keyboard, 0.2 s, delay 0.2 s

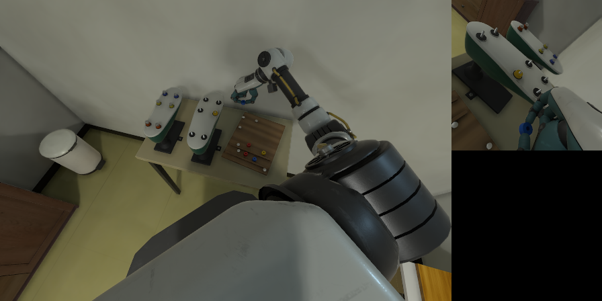R 72 584 549, 0 100 0, -99 0 11, 7, tips 18 31 107, 18 61 108, 6 45 62, -10 43 56, -22 42 50. Base. Head -33 61. Camera 785, 0 88 48, 100 0 0

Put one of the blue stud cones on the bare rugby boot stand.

> a37 f1 w9 x7
